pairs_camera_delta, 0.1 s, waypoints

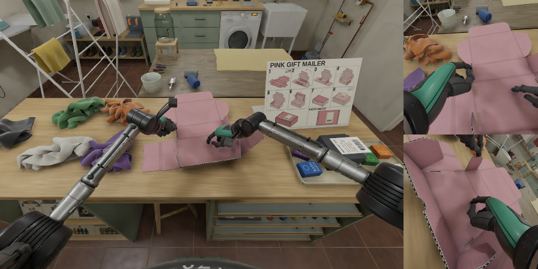R 82 57 710, 2 71 71, -71 -49 51, 0, tips 33 78 94, 29 110 121, 5 40 64, -10 38 59, -22 37 54. L -107 4 687, 47 57 68, 38 56 -73, 0, tips 33 -78 95, 29 -111 121, 6 -40 64, -10 -37 59, -22 -38 54. Base. Head 0 46. Camera 572, 0 -68 -73

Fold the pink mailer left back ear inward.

R: position x=+3 y=+13 z=+10 rotation rx=-2.5 ry=+2.2 rz=-2.0 thumb thumb_x=+0 thumb_y=+1 thumb_z=+1 index index_x=-2 index_y=-4 index_z=+2 middle middle_x=+0 middle_y=+0 middle_z=+1 ring ring_x=+0 ring_y=-1 ring_z=+1 little little_x=+0 little_y=+0 little_z=+0 | L: position x=+53 y=+9 z=+39 rotation rx=-6.2 ry=-8.6 rz=+11.7 thumb thumb_x=+0 thumb_y=+0 thumb_z=+0 index index_x=-1 index_y=+0 index_z=+0 middle middle_x=+0 middle_y=+0 middle_z=+0 ring ring_x=+0 ring_y=+0 ring_z=+1 little little_x=+0 little_y=+0 little_z=+1 | base forward=+0 left=+0 turn_left=+0.0 | head pan=+0.1 tilt=+0.0
